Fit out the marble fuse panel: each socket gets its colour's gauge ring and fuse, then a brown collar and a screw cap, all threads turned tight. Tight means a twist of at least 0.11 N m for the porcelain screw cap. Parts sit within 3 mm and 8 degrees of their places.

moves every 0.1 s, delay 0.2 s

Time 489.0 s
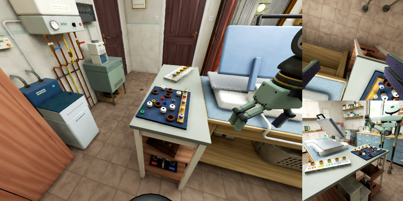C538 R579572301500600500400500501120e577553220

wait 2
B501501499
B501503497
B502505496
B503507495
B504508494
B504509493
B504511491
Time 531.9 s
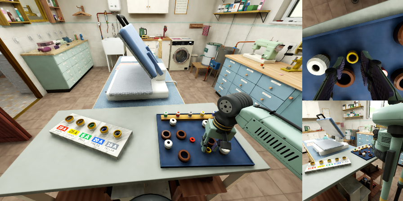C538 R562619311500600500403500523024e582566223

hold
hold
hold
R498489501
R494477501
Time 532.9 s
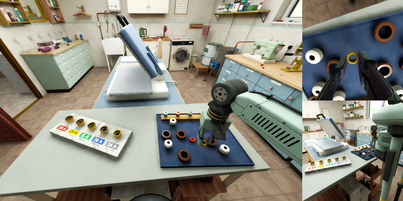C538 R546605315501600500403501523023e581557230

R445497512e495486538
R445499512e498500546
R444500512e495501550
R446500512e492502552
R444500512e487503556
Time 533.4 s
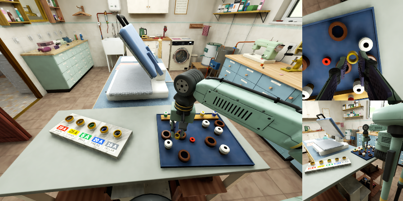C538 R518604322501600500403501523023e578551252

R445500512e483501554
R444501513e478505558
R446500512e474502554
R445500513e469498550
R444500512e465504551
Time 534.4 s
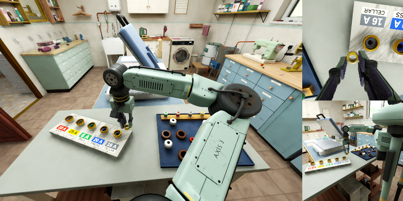C538 R463604335501600500403501523023e548551306

R445501513
R444500512
R444499513
R446500513e448497514
R446501513e448499511
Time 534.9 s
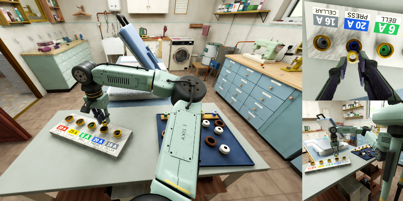C538 R434604342501600499403501523023e521554322

R445500513e446501508
R449501512e449503505
R456502511e455504502
R468505508e469506501
R480507506e481505500
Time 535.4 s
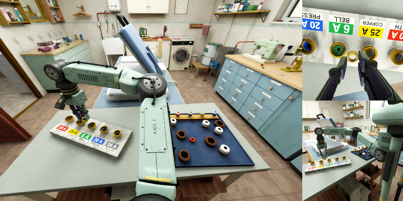C538 R407605348501600499403501523023e493555326

R492505504
hold
hold
R500500500
hold
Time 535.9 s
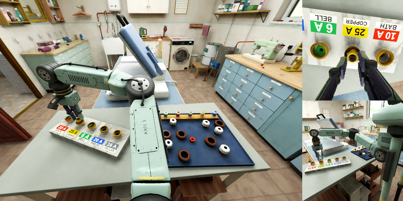C538 R402606350500600500403500523023e488556326

R500502500
R500504501
R500505501
R500505500
R500504500
R500504500
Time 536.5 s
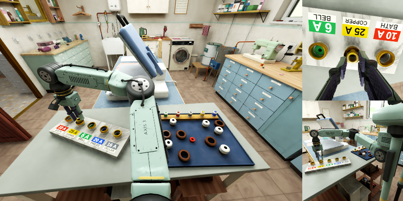C538 R402608350500600500403500523023e488557327

R500504500
R501504500
hold
R500501500
hold
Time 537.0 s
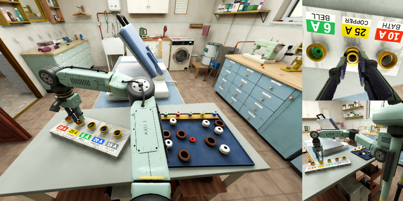C538 R402610350500600500403500523023e489558327

hold
R500500500500500500510
R500500500500500500507
hold
hold
hold
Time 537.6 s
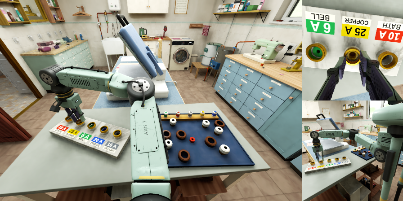C538 R402610350500600500403500523034e489558327

hold
hold
hold
R500488500
R504477499500500500509
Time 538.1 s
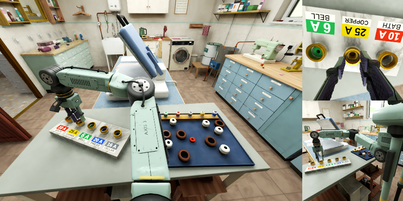C538 R402610350500600500403500523030e489558327

R520474496500499500500e519486497
R538479494500497500500e538486497
R551487492500494500500e551490496
R554495491499493500500e554495494
R555499491499493499500
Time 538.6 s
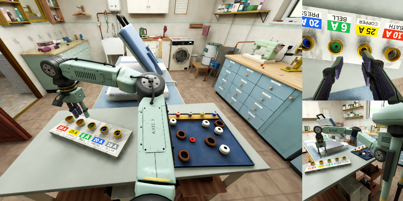C538 R415600347500600501402499519039e502552325

R556500491499493499500
R557501490499492500500
R557501490499492500500e553505483
R555500490500493499500
R555500490500493499500
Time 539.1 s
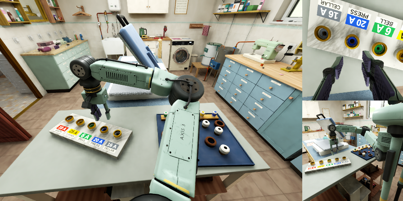C538 R444600342499600500400499505039e531554318

R556500490499492499500
R557501491499492499500e546512472
R556500491499493500500e544508467
R557500490499493500500e544498458
R556500490499493499500e540499457
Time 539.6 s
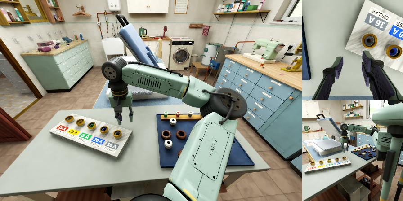C538 R476600335499600500400499491039e555559303

R555501490500492499500e535498454
R556501491500492499500e533499451
R557500490500493499500e529502451
R554499490499493500500e524499450
R555500491499493500500e520499450
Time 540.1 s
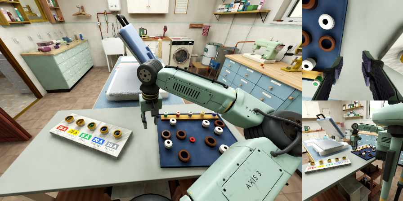C538 R502600330500600501402500479039e574559278

R556500491499493499500e516494448
R556501491500492499500e513500452
R554502491500492499500e509500455
R553506491500493499500e506501459
R549512491500493499500e506508465
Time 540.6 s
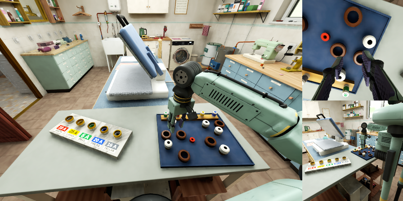C538 R534600324500600500407500464039e581559252

R540517493500493500500e506516475
R525520496500495500500
R512518498500497499500
R503511500
R500504500
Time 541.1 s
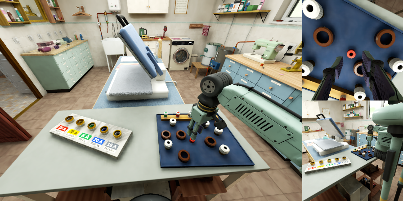C538 R548608321499600500410500456039e584565240

hold
R500500500
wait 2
R500506500
R500513500
R500518500
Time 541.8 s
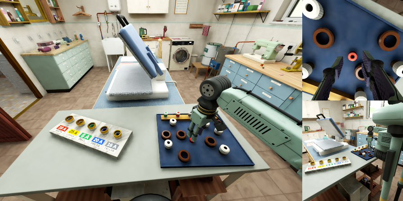C538 R549610321500600500410500456039e584566240

R500518500
R500515500
R501511500500500500479e500502499
R500508500
R500504500
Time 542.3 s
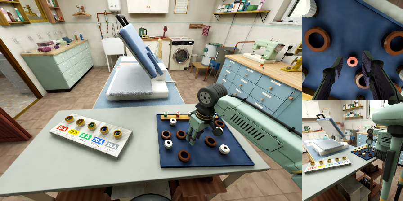C538 R549618321500600500410500456038e585570239

hold
R500500500
hold
R500500500500500500493
R500498500
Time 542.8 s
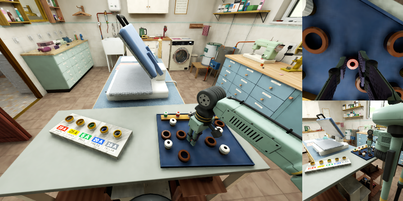C538 R549619321500600500410500456024e585571239

R500488500
R496477501
R482469503
R466469506e494476522
R453476508e492475530
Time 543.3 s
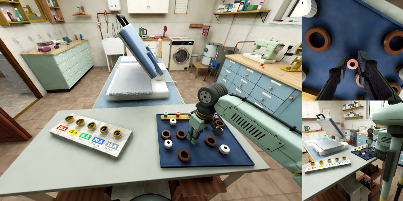C538 R547613322500600500410500456023e584567241

R446486510e490479537
R443494510e488483541
R443498510e486485542
R442500510e483486544
R444501510e480486543
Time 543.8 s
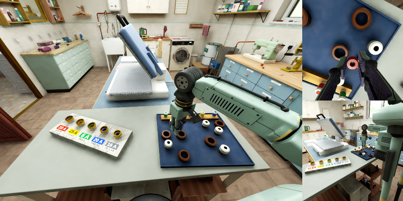C538 R521604327501600500410501456023e578555261

R444500510e476488545
R443500510e475501551
R444500510e472504550
R443500510e467501548
R444500510e464506547
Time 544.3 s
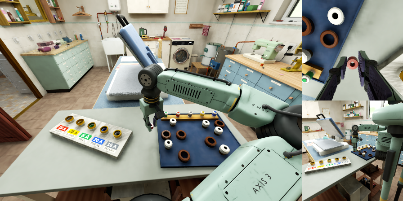C538 R489604333500600500410500456023e566552287

R443500510e460507546
R443501510e456500539
R443500510e454494533
R443500510e451494529
R444500510e451497526
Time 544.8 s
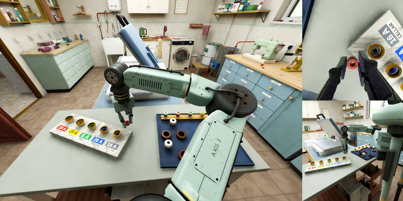C538 R462604338501600499410500456023e544551310

R444500510e449511528
R444500510e448515526
R443501511e446508519
R443500511e445501512
R444499510e445501508
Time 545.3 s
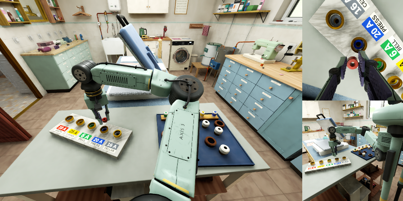C538 R429604344501600499410500456023e516554323

R444500510e444502505
R443500511e442503501
R444500511e442504497
R448501510e445505494
R453502510e449505491
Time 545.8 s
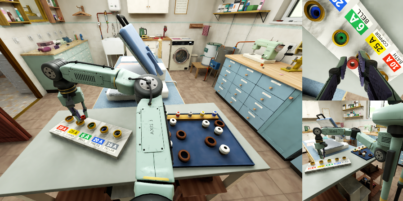C538 R403604349501600499410500456023e485556326

R465505508
R478507506
R491506504
hold
hold
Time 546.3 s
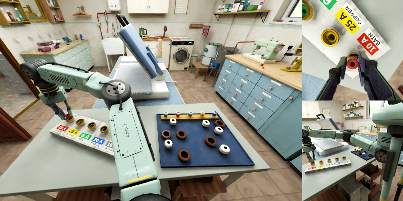C538 R384606353500600500410500456023e467559323

hold
hold
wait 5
R501503500
R501505500
R500505500
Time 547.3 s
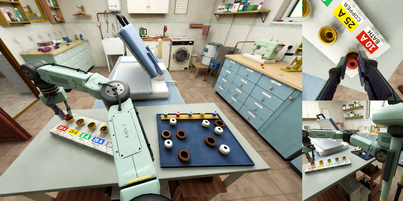C538 R384607353500600500410500456023e468559323

R500504500
R500504500
R500504500
R500504500
R500503500
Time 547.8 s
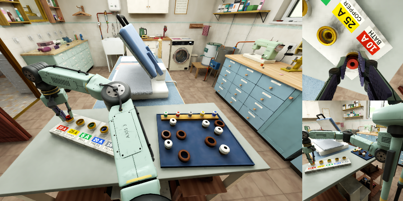C538 R384609354500600500410500456023e468560324

R500502500
hold
hold
hold
hold
